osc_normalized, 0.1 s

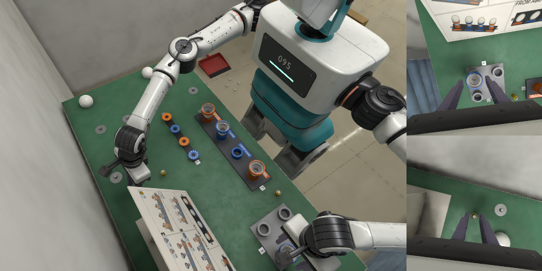R 662 -44 46, 20 2 -98, 10 -99 0, 30. L 379 388 94, 0 0 -100, 0 -100 0, 67. Base. Camera 639 329 848, -30 -44 -85, -84 54 1

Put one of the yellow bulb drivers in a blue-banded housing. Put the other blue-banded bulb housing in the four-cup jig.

[0.004, -0.005, -0.015, 0.000, 0.000, 0.000, 0.52, 0.001, 0.001, -0.018, 0.000, 0.000, 0.000, -0.04, 0.000, 0.000, 0.000]
